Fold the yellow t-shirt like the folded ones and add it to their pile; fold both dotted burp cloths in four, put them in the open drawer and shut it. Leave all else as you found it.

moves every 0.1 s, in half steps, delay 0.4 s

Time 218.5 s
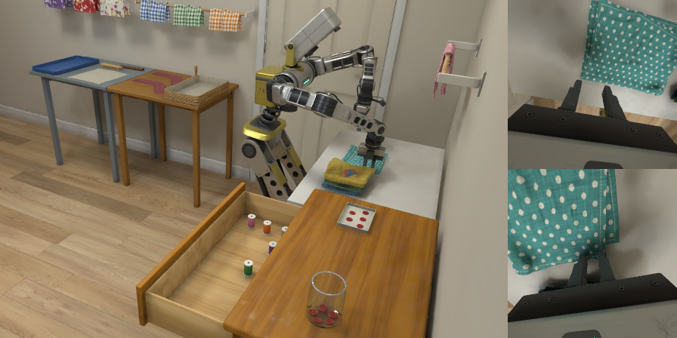C528 R641719673500600500590500457013e579635651 L643692737500600499457500410039e653617805

R500508500498500502494
R498506498500500500495
hold
hold
hold
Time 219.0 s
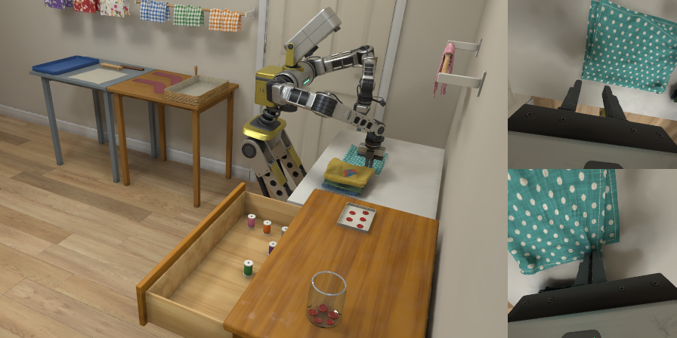C528 R641719673500600500590500457004e579635651 L643692737500600499457500410039e653617805

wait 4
R500500500
R502498500
R506494499
R506490501
R511492502498500502500
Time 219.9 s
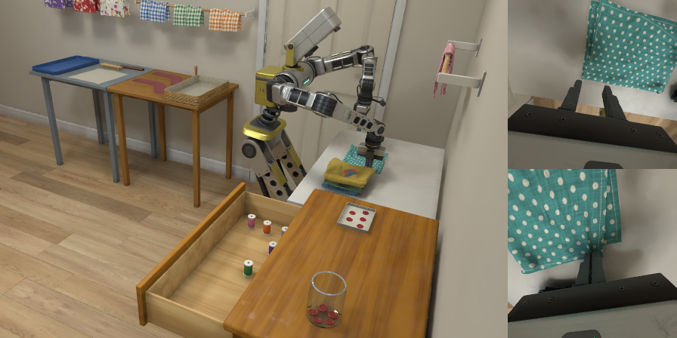C528 R641719673500600500590500457002e579635651 L643692737500600499457500410039e653617805

R513498503
R513502505500500500500
R511504506
R509506502
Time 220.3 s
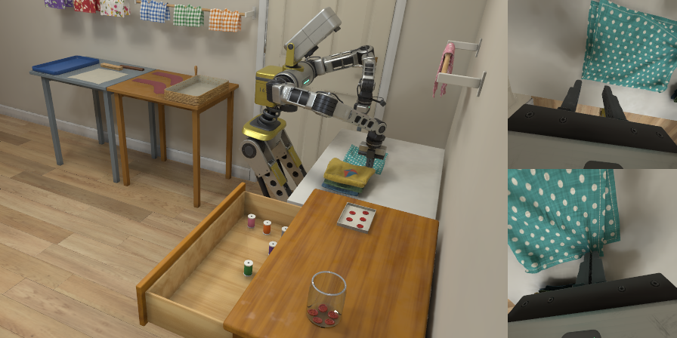C528 R643717673499600499590501457002e580634652 L643692737500600499457500410039e653617805

R504506501
R500506500
R500506500
R500506500
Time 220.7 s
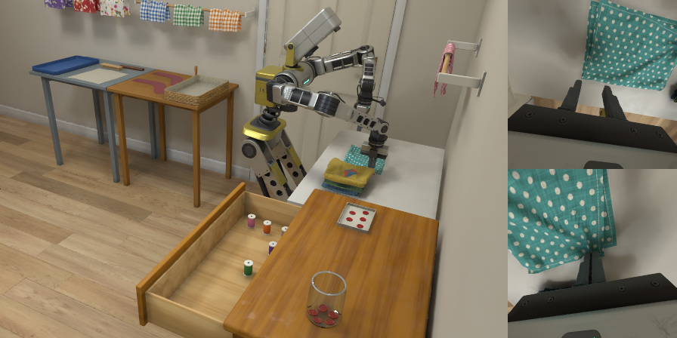C528 R645718674500600500590500457002e582635653 L643692737500600499457500410039e653617805

hold
hold
R507504496500500500519
R515500495500500500528
R515486493
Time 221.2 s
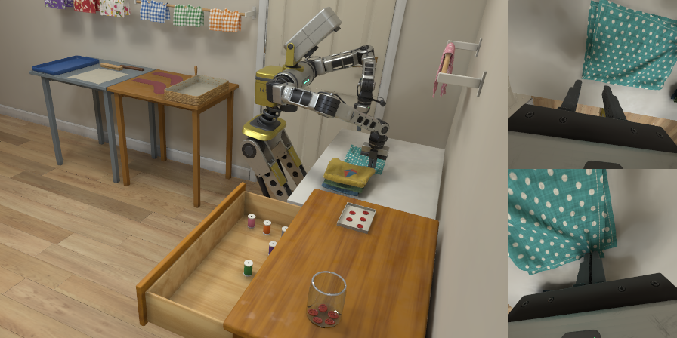C528 R645719674500600500590500457002e582636653 L643692737500600499457500410039e653617805

R509468496500502500500
R505456497500510500500
R504452499500518500503
R505454503500526500500
R506456507500530500500
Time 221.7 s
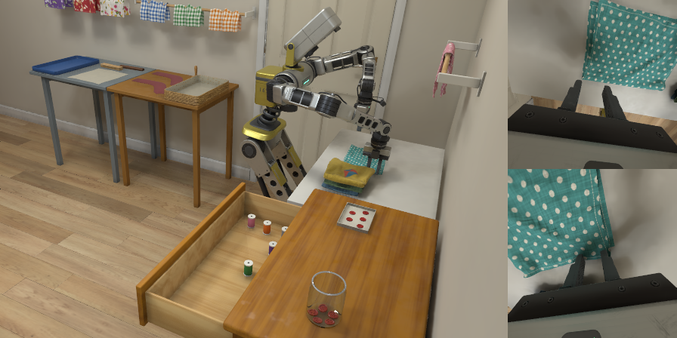C528 R648717673500600500590500457030e583635654 L643692737500600499457500410039e653617805

R507460511500532500500
R507462513500534500503
R509466514500534502500
R512468516500532500500
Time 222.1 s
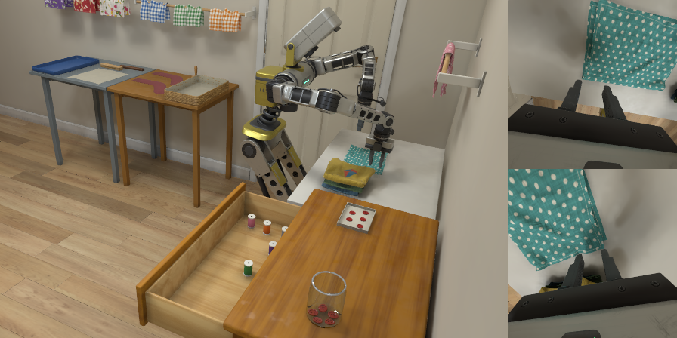C528 R649707673500600500583500444033e583630654 L643692737500600499457500410039e653617805

R513470520500532500500
R513472522500532500503
R513478522500530500500e515480519
R511484520500524500500
